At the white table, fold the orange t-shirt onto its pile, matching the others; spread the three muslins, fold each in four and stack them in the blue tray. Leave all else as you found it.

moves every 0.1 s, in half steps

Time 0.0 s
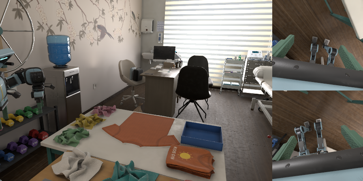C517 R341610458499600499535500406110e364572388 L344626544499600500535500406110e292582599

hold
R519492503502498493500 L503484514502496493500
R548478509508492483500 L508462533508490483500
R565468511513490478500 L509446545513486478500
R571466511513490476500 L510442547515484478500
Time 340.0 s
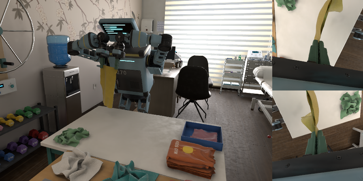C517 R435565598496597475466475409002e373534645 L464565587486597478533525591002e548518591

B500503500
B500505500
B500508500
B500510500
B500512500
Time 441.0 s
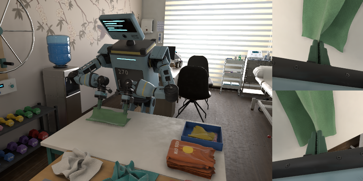C517 R429643591487592463469461413002e371594649 L481643570486592463533540586003e558597558

R512534530485500506500 L511534528485500506500
R511532526487500505500 L509532527487500505500
R507530521489502505500 L508530523488500503500
R507528519491502504500 L507528519490500502500
R506524515493500504500 L506524515493500504500
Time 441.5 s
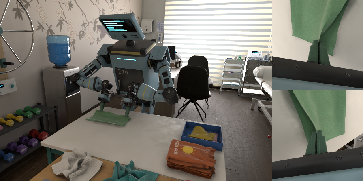C517 R432651597482587453471450418002e372601655 L483652576483586453531550581003e558603562

R503520512492500502500 L505520511495500503500
R502512508 L503512505496500501500
hold
hold
L500500500
R500500502500500500518 L500500502500500500520
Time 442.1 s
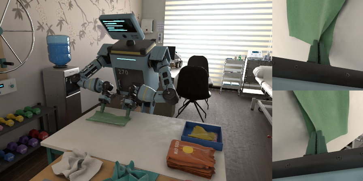C517 R432653599482585451471448420002e373603658 L484654577482585451531552579003e559605563

R501498506 L505498511
R503498512 L506496517
R504498509 L505498513
hold
R500500500 L500500500
hold
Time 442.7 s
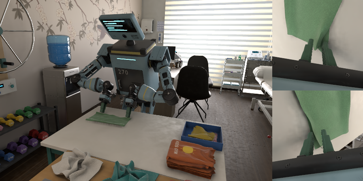C517 R433653600482585451471448420020e373603658 L485653580482585451531552579023e559606564

hold
hold
R504500509506500499500 L502500508506500499500
R507502519512500497500 L506502517511500495500
R510502522513500495500 L507502521513500495500
R510502522515500494500 L507502519513500495500
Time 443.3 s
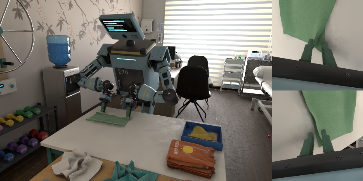C517 R434653604484589457470454417020e373604658 L486653583484589456532546583023e559607564

R507502519517500494500e496492493 L506502517515500494500
R506500515517498494500 L505500513517500494500
R503494512519498493500 L504494509519500493500
R502486508521500493500 L501486506521500493500e499484488
R501470504521500493500 L501470504521500493500
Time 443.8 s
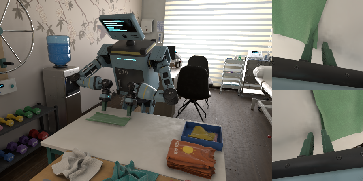C517 R435652607490596472468471410020e372601656 L487652586490595472534530589023e559605563

R501456504520500491500 L503456503521500493500
R500450502516502492500 L502452500519502493500
R500452498513502493500 L500452492516502496500
R496452491509504494500 L498452482512502499500e500454469
R490452486509504494500 L497452472510504499500e504442466
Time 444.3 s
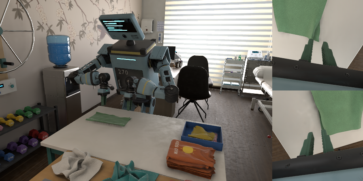C517 R435639607496599486465486408020e371595651 L487639585494599488537514592023e559597557

R487452483507504494500 L497450462508504498500
R486450479507504494500 L497450455508504498500
R486452477507504494500 L496452451510504499500
R485454475505504495500e489456482 L497454449508504500500
R484456477505504497500e485446483 L497456449508502500500
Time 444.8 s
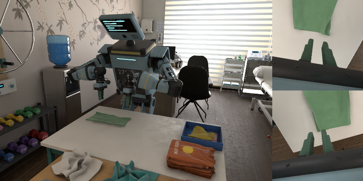C517 R431626601501600492460494408020e369587647 L486626572494600496540506591023e562586552

R484460479505502497500e490458486 L497460453506502500500
R491476488 L497476472
hold
R500500500500502500500
R500500500 L500500500500500500500
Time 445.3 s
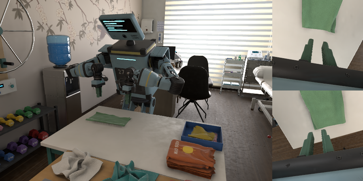C517 R429620598503600495459497409020e367581645 L486620566494600499541503591023e563582551

R500500500500500500500
R502500500500500500513 L500500498500502500511
R513502501500506500500 L499500494500508500500
R525502502500514500500 L495502487500514500500
R533502502502518500500e514494474 L494502483500518500500
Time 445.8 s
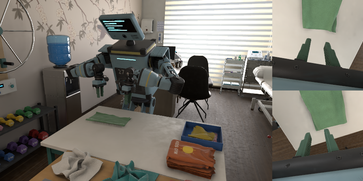C517 R432620598502600495454496411033e369582643 L485621565494600500546503589034e563582551

R538502503502520500500e513484470 L493502481500520500500
R540502502500522500500e519492468 L493504479500522500500
R544504501500524500500e525504469 L493504479500524500500
R546504501501526498500e527498466 L493506479500526500500
R548506500501528498500e526488465 L490506478500528500500
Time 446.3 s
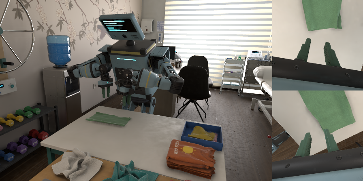C517 R443621599502600495436497423033e375580634 L484622559494600501564503576034e562581550

R547508498502530500500e532496463 L490508478500528500500
R549508496502530500500 L490506478500530500500
R549510496501532498500 L491508480500532500500
R548510494500534498500e539500467 L491510482500534500500
R548510492502534500500e538486464 L492512484500534500500
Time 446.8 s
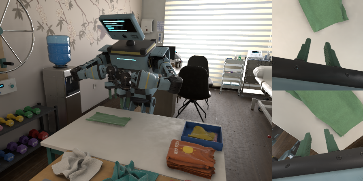C517 R456624598501600495416498446033e385581625 L481624553495600504584502554034e560580550

R547510488502534500500e541494467 L494512485500534500500
R546512486502536500500 L495512489500536500500
R543514483500536500500 L496512491500536500500
R542514479500532500500 L495516495500532500500
R543514475500528500500 L495518497500528500500
